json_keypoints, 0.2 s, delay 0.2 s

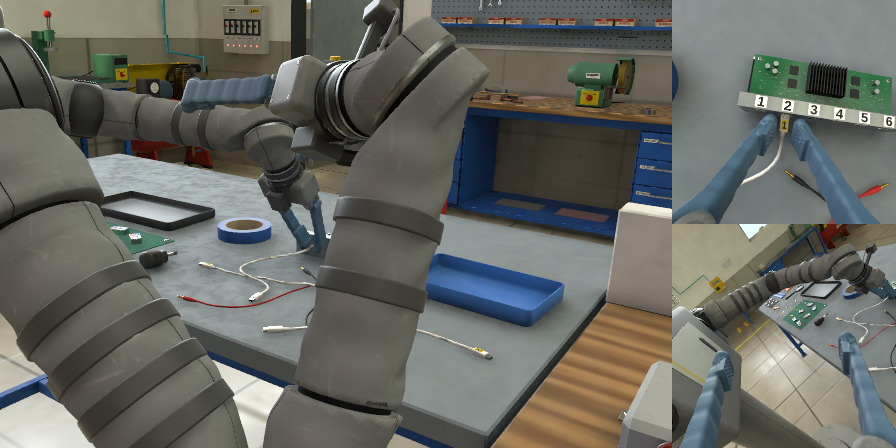R 310 -226 1189, 13 97 -22, 88 -21 -42, 124. L 689 104 900, 49 10 -86, 19 -98 0, 18. Camera -104 -777 1282, 67 69 -28, 72 -69 2
{"right": {"points": [294.4, -341.8, 1214.9, 245.9, -210.6, 1219.0, 373.3, -240.7, 1158.9]}, "left": {"points": [629.8, 92.1, 1003.8, 692.8, 85.2, 900.0, 685.3, 122.9, 900.1]}}

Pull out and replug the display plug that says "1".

{"right": {"points": [294.5, -341.9, 1214.9, 245.9, -210.7, 1219.0, 373.3, -240.7, 1158.9]}, "left": {"points": [632.2, 93.2, 995.8, 695.4, 86.1, 892.3, 688.0, 123.8, 892.3]}}
